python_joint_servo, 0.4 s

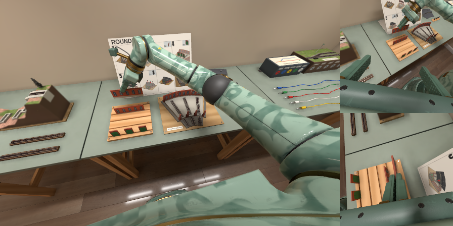R joints 79 3 -59 60 -126 89 -62, 589 87 135, 7 60 -80, 99 -11 0, 3. L joints 69 123 -44 132 -53 61 -54, 337 349 323, 54 -55 -64, -71 -70 -1, 110. Torso joints 327. Base. Camera 142 -18 476, 59 -16 -79, -25 -97 0
right.servo_j([1.379, 0.048, -1.030, 1.049, -2.207, 1.547, -1.076])
right.gripper.move(0.003)
left.servo_j([1.207, 2.142, -0.771, 2.298, -0.929, 1.073, -0.950])
left.gripper.move(0.110)
torso.move(0.327)
base.move(0.000, 0.000, 0.000)

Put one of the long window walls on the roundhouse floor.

right.servo_j([1.292, 0.252, -1.011, 1.454, -2.386, 1.547, -0.634])
right.gripper.move(0.000)
left.servo_j([1.207, 2.142, -0.768, 2.298, -0.929, 1.074, -0.949])
